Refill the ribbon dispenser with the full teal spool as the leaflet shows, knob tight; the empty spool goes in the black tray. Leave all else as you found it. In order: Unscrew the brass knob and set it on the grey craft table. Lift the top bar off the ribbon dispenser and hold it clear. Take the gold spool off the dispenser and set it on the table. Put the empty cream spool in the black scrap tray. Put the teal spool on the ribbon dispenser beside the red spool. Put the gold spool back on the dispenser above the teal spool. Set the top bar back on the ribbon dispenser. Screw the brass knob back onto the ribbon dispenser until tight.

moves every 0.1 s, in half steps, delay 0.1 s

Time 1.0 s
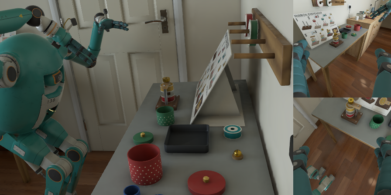C522 R433563531561574528537504407126t500425646i512574647m488574647e341525466 L447560647540518410408501460126t500575645i512426647m488426647e390614716

hold
B504500500
B513500500
B525500500
B537500500
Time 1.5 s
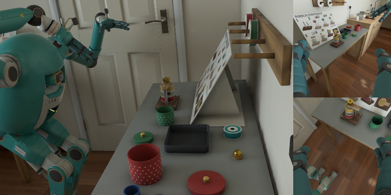C522 R437563530561574528537504407126t500425646i512574647m488574647e346525464 L451560646540518410409501460126t500575645i512426647m488426647e395614714

B548500500
B556500500
B561500499
B563500499
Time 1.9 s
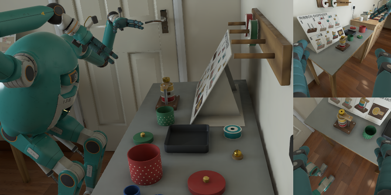C522 R460563523561574528537504407126t500425646i512574647m488574647e368525458 L474560639540518410408501460126t500575645i512426647m488426647e418614708

B563500500
B560500500
B554500500
B546500500
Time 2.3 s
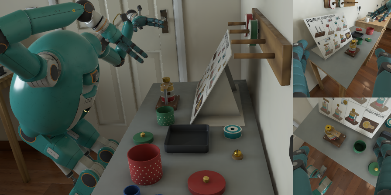C522 R486563516561575528537504407126t500425646i512574647m488574647e394525451 L500560632540518410408501460126t500575645i512426647m488426647e443614700

B536500500
B524500500
B511500500
hold
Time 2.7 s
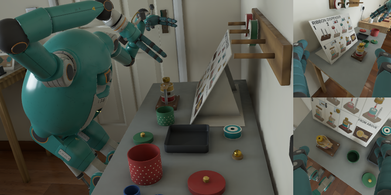C522 R497563512560575528537504407126t500425646i512574647m488574647e405525447 L512560628540518410408501460126t500575645i512426647m488426647e454614697

hold
hold
hold
hold
